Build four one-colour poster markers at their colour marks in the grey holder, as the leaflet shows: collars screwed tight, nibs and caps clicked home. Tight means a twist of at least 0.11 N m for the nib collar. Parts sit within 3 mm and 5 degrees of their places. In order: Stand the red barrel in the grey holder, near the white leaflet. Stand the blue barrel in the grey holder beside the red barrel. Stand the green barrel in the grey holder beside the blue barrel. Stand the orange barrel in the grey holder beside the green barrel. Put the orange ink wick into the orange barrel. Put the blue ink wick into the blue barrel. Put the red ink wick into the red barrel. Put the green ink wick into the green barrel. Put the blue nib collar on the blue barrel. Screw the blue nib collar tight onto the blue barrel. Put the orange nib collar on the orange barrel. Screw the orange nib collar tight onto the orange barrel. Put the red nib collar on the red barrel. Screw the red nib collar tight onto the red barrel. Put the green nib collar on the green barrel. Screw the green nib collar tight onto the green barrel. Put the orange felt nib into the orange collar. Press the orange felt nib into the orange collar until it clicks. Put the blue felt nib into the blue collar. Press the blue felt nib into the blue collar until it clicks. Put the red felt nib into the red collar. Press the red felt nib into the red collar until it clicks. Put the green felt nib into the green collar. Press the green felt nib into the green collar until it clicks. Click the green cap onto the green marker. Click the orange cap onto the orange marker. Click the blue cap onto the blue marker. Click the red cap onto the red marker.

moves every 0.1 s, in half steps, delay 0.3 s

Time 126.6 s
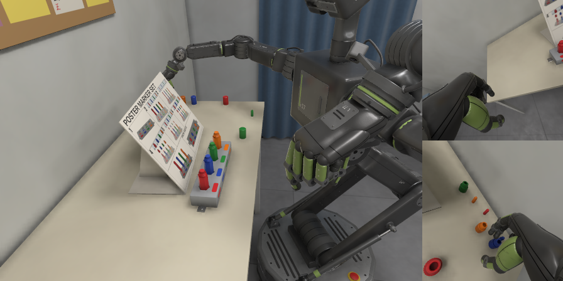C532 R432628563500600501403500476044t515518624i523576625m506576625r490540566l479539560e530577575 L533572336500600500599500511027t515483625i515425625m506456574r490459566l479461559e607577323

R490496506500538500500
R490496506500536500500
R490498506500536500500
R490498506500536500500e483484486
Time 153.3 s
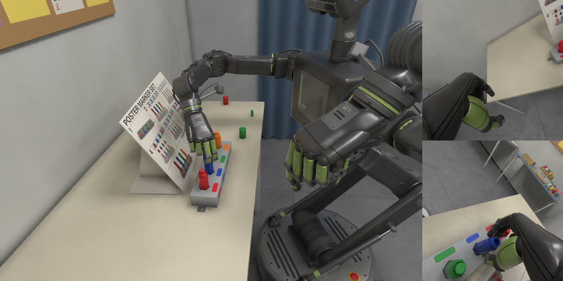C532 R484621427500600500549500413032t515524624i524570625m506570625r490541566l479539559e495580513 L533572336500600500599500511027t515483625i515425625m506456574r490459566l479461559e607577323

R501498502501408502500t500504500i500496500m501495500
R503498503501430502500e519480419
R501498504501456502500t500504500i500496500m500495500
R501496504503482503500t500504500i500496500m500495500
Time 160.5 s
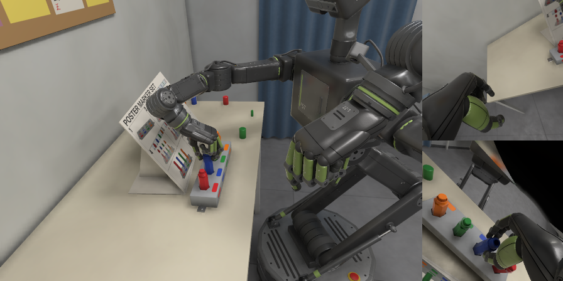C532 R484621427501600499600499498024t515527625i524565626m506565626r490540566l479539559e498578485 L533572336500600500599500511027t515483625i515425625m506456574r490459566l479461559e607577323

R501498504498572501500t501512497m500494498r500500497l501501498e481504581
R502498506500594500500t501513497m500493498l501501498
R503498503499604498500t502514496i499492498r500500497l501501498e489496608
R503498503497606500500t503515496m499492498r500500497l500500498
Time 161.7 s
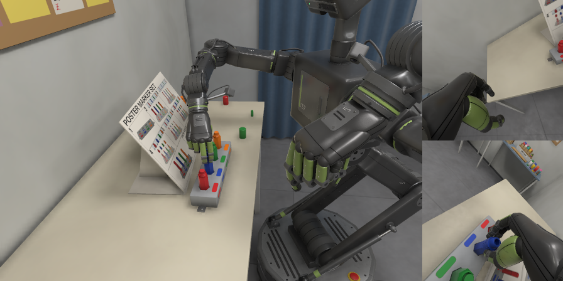C532 R484621427500600500495500400020t515530624i524565625m506565625r490541557l478541552e498566524 L533572335500600500599500511027t515483625i515425625m506456574r490459566l479461559e607577323

R501500502500582500500r500502499e490512466
R501500502500592500500
R501502502500598500500
R501502502501604502500
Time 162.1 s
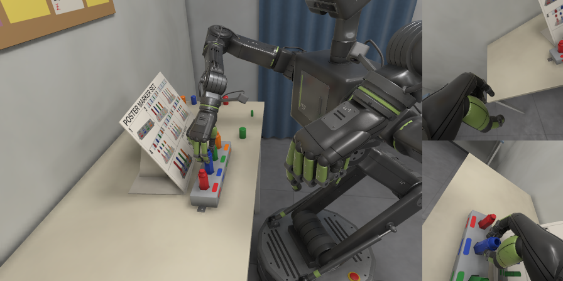C532 R485621427500600500445500416020t515530624i524565625m506565625r490542556l478542551e501556522 L533572335500600500599500511027t515483625i515425625m506456574r490459566l479461559e607577323

R501500502503606500500
R501498502502606499500
R500498500500606500500e517502402
R500498500500606500500e512526412
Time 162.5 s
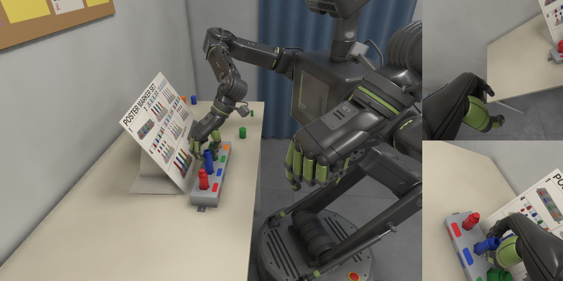C532 R485621427500600500404500473020t515530624i524565625m506565625r490543555l478542551e500555508 L533572336500600500599500511027t515483625i515425625m506456574r490459566l479461559e607577323

R500496500500604500500e503564422
R501498502500602500500
R500500503502586499500
R501498502500564500500t501513496i499493498m500494498
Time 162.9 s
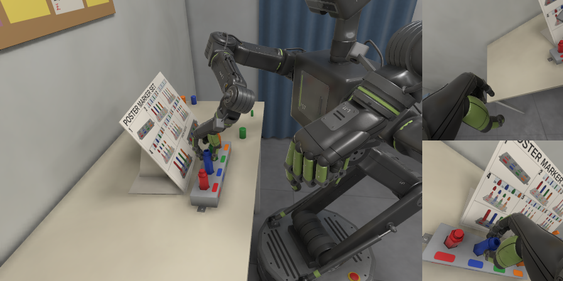C532 R485621426500600499420501560020t515530624i524565625m506565625r490543555l478542551e502561485 L533572335500600500599500511027t515483625i515425625m506456574r490459566l479461559e607577323

R501498502500534500500t500505499i500497499m500498499e516482476
Rt500499500i500501500m500501500
R501498504500498500500t501497500i500503500m500503500
Rt501496500i500505500m500504500
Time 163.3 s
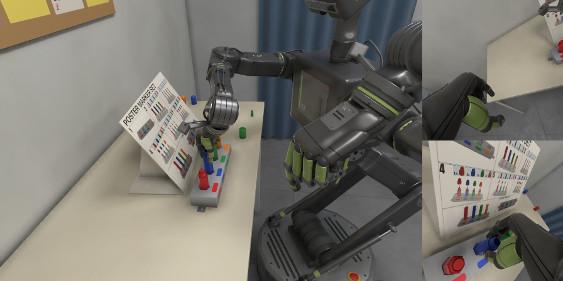C532 R485621426500600499462501593021t515529624i524565625m506565625r490543555l478542551e504564477 L533572335500600500599500511027t515483625i515425625m506456574r490459566l479461559e607577323

R501498502500480500500m500504500
R501498502500458500500t500498500i500503500m500501500e490504519
R503498503500430500500t500498500r500498504l501498503
R503498503498406501500m501500500r500499503l501497504
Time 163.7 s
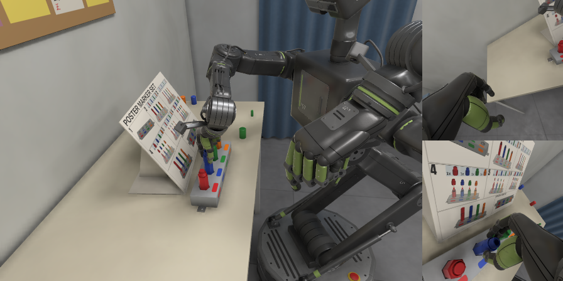C532 R485621427501600500466500594027t515526624i524567625m506568625r490543555l478542551e505562476 L533572336500600500599500511027t515483625i515425625m506456574r490459566l479461559e607577323

R501498504498394501500r500498507l500498504e487468568
R503500503500390500500r500499504
R504500505502392499500l500500502
R503498503500392500500r500500502
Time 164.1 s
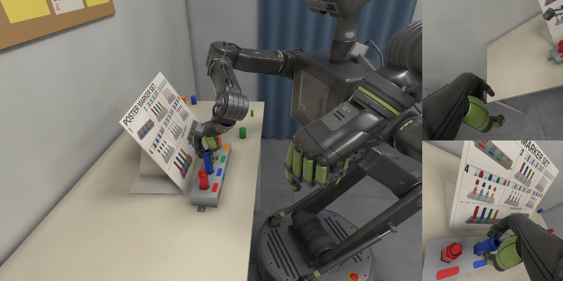C532 R485621427500600500425500566031t515524624i524570625m506569625r490542558l479540553e502560485 L533572335500600501599500511027t515483625i515425625m506456574r490459566l479461559e607577323

R500498503499392498500r500500502l500500502
R500498503499392498500r500500502
R500498503497400500500r500500502l500500502e498526582
R500498503497408500500r500500502
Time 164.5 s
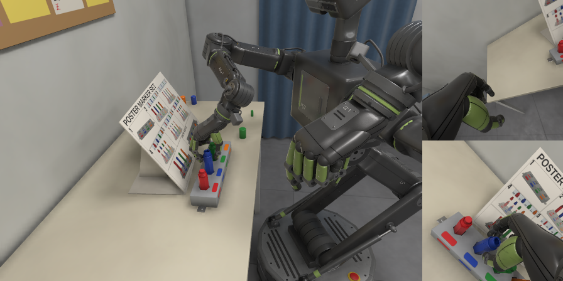C532 R485622427500600501401500488032t515523624i524570625m507570625r490541562l478540556e499558504 L533572336500600500599500511027t515483625i515425625m506456574r490459566l479461559e607577323

R498498504499414498500
R497498503499418498500l501500501
R498498501499422498500
R498498501499428498500t500505500i500495500m500496500l501499501
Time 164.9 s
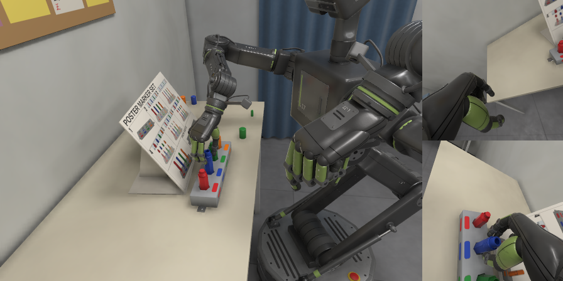C532 R485622427500600501443500418032t515523624i524570625m507570625r490541565l478540558e498566524 L533572336500600500599500511027t515483625i515425625m506456574r490459566l479461559e607577323

R498498501497436500500
R500498500498454501500t500505500i500495500m500496500
R501498502500480500500t500505500i500495500m500495500
Rt500503500i499498500m500499500
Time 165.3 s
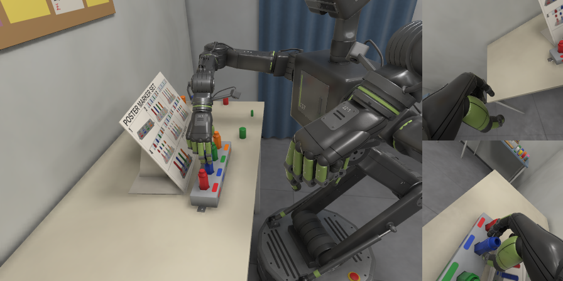C532 R484621427500600500496500400028t515525624i524568625m507568625r490541566l479539559e497575525 L533572336500600500599500511027t515483625i515425625m506456574r490459566l479461559e607577323

R501498504500500500500t500509498i499496499m499497499r500500498l500501499
Rt501515495i499494497m499495497r500500497l500500497
Rt501516495i499492497m499493497l501500497
R501498502500510500500t502519494i499490497m500491497r500500497l501500497
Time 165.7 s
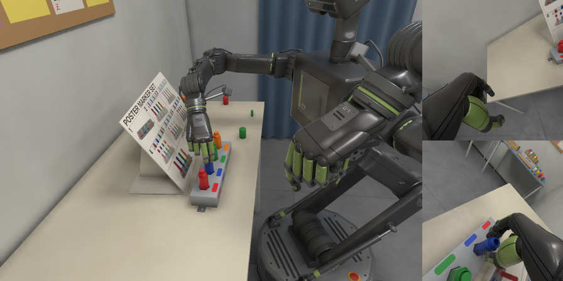C532 R484621427500600500511500401023t515527625i524565626m507566626r490540566l479539559e496576524 L533572335500600500599500511027t515483625i515425625m506456574r490459566l479461559e607577323

R501498502500530500500m500491497r500500497l501501497e504476507
R503498503500550500500t502520493i498489497m500490496
R503498503500564500500i498489497r500500497l500500498
R503500503500574500500l500500498
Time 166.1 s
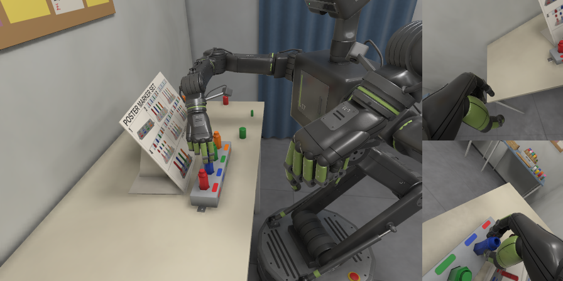C532 R484622427500600500504500400021t515530624i524565625m506565625r490540562l479539556e497574525 L533572336500600500599500511027t515483625i515425625m506456574r490459566l479461559e607577323

R501498502500580500500e502476483
R501498502500584500500t503519494r500501498l500501498
R501498502500588500500
R500498503501590502500
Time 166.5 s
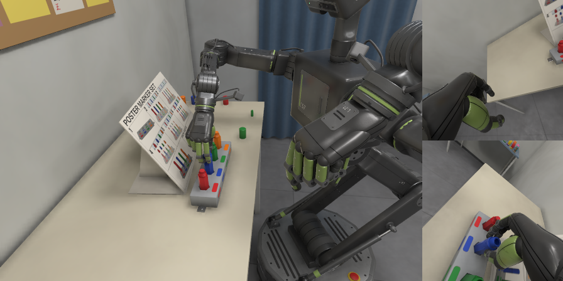C532 R484622427500600500463500407020t514530624i524565625m506566625r490540559l479540554e498567525 L533572336500600500599500511027t515483625i515425625m506456574r490459566l479461559e607577323

R500498503501576502500t507519494m500489496r499501498l500501499
R500498503500556500500
R499498506500532500500t511519494m499488496
R499498506t512519494r500502499
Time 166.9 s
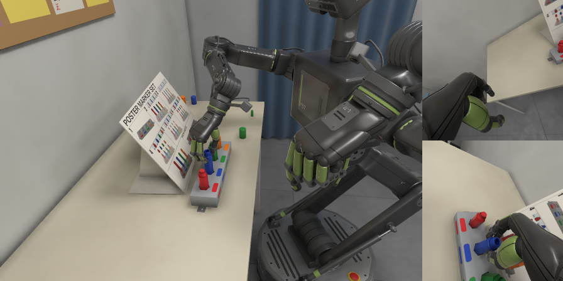C532 R485622427500600501415500448019t510531623i525564625m506566625r490541558l479541552e497563516 L533572335500600500599500511027t515483625i515425625m506456574r490459566l479461559e607577323

hold
Rt514519494i497491497
Rt512516496i497493498m499490497
R499498506500504500500t504506499i499497499m500496499
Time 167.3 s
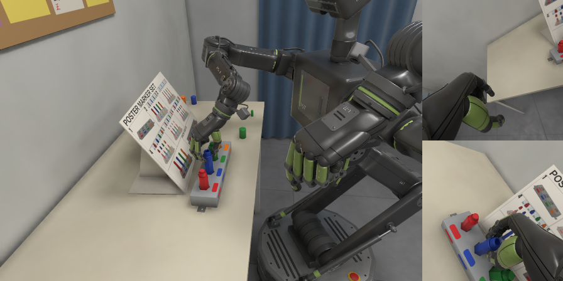C532 R485622427500600500404500471019t509531623i525563625m507566625r490542556l478541551e497562509 L533572335500600500599500511027t515483625i515425625m506456574r490459566l479461559e607577323

Rt499499500i500501500m500501500r500499500
Rt499497500i500503500m500503500
R501496504500500497500t500496500i500505500m500505500
R501474504e506480501
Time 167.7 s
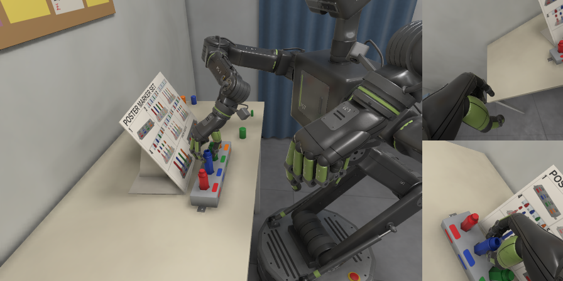C532 R485621427499600500404500472020t509530624i525563625m506566625r490543556l478541551e497562509 L533572335500600500599500511027t515483625i515425625m506456574r490459566l479461559e607577323

R501448504t501496500i500503500m500502500
R499440530t503492500i499507500m500505500r500499502l501498503
R496444564t505492500i499507500r500498506l500498505
R494446586t505494501r500499505l500499504
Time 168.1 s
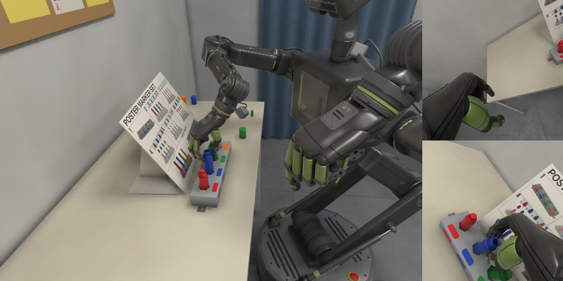C532 R485619427500600501404500473028t508526624i525568625m506571626r490542556l478541551e498560510 L533572336500600500599500511027t515483625i515425625m506456574r490459566l479461559e607577323

R491450596i499502500r500499503l500499502e524482594
R491456601501498502500r500500502l500500502
R491460601t501500500r500500502
R489466603r500500502l501500502
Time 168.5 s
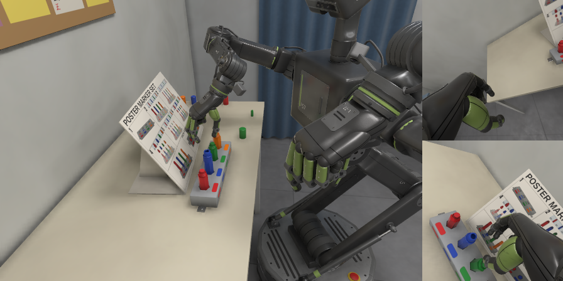C532 R484607439500600500404500473042t513518624i524575625m506575626r490541561l478540555e501555522 L533572336500600501599500511027t515483625i515425625m506456574r490459566l479461559e607577323

R488470604r500500502l501500502
R488474607502498499500r500500502e553516591
R486478605r500500502l500500502e557520588
R485484607r500500502e559530581
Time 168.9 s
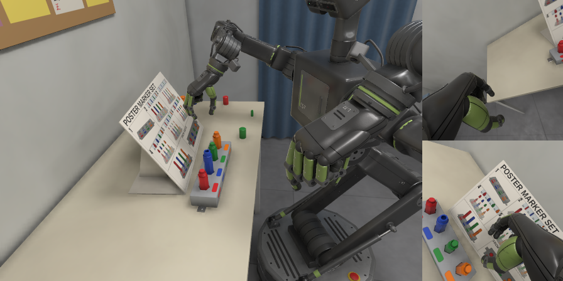C532 R482598461500600500404500472043t515518624i524575625m506576626r490541563l478539557e509555545 L533572336500600500599500511027t515483625i515425625m506456574r490459566l479461559e607577323

R483488608
R480494608502498499500
R476500606
R472506604501498502500
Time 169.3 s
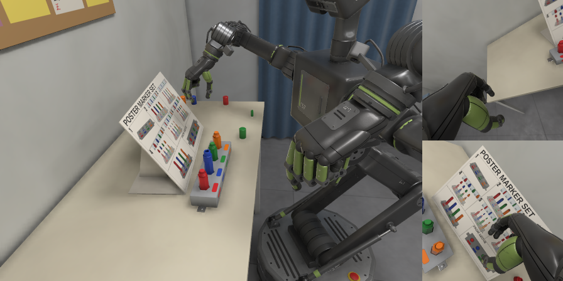C532 R479594487500600500404500471043t515518624i524575625m506576626r490541566l478539559e525563568 L533572336500600500599500511027t515483625i515425625m506456574r490459566l479461559e608577323

R471512602501498502500
R467518601
R461522597
R456530591500498500500
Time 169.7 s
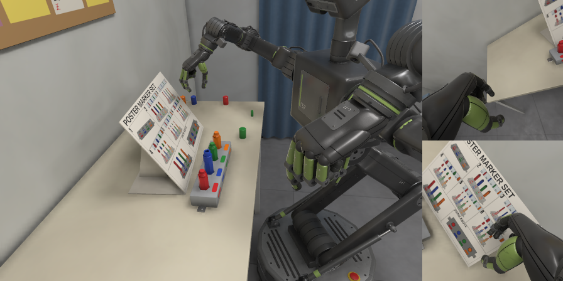C532 R475594507500600500405500469043t515518624i524575625m506576626r490541566l478539560e535570577 L533572336500600500599500511027t515483625i515425625m506456574r490459566l479461559e608577323

R448536588
R442540580
R438544573
R430548563500498500500
